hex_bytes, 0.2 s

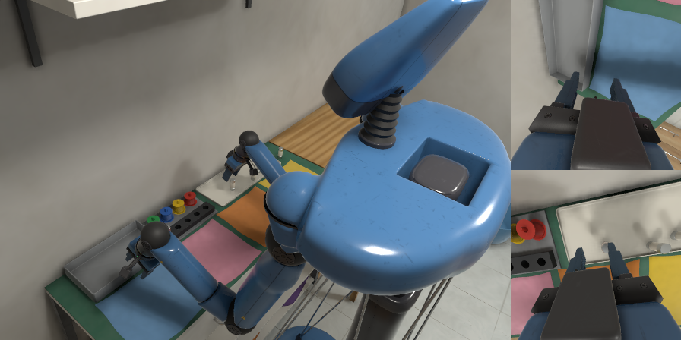R -32 1014 1307, -29 93 23, 61 0 79, 44. L -285 979 791, -35 89 28, 70 45 -55, 60. Base. Camera 1113, 4 60 80, 100 -7 0

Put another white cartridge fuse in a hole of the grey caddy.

7F689B8468008008008798008008008008008005C6800800800
